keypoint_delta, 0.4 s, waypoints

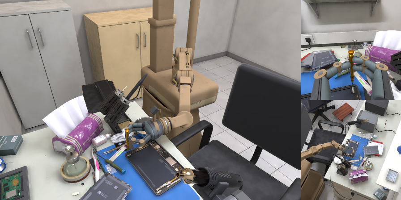R -78 491 515, -90 -1 -44, -44 0 90, 2, tips 0 -7 107, 10 9 110, -10 9 110. Camera 1337, 0 55 83, 100 0 0

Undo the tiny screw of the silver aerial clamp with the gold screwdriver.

R500504501498499503502499495t500515483i500489495m500487493
